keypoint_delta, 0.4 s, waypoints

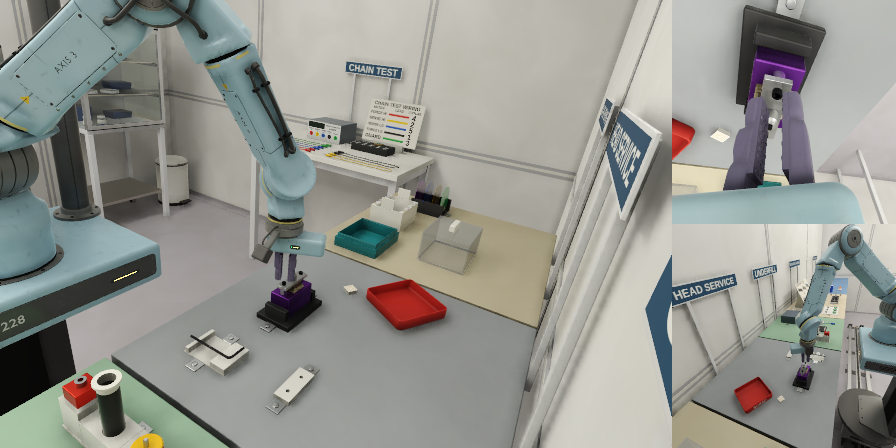R -63 395 664, 0 100 0, -100 0 6, 12. Camera 498, 4 39 92, 99 -10 0

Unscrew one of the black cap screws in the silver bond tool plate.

R502500505485499474515499525
